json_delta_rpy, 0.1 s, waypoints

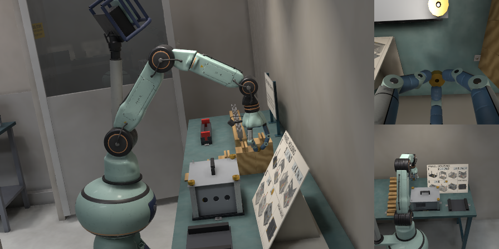R 520 -32 1032, 4 0 -100, 53 85 3, 19, tips 0 -17 146, 16 9 146, -15 8 146. Base. Camera 393 -1929 1636, -7 97 -24, 99 4 -13

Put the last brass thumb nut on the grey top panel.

{"arm": {"position": {"x": -127.3, "y": 2.7, "z": 16.2}, "rotation": {"roll": -0.9, "pitch": 1.9, "yaw": 48.9}, "grip": 0.04, "thumb": {"thumb_x": 0.0, "thumb_y": 11.0, "thumb_z": -5.1}, "index": {"index_x": -15.0, "index_y": -8.2, "index_z": -8.0}, "middle": {"middle_x": 14.7, "middle_y": -7.9, "middle_z": -8.1}}, "base": {"forward": -0.3, "left": 0.3, "turn_left": 0.0}}
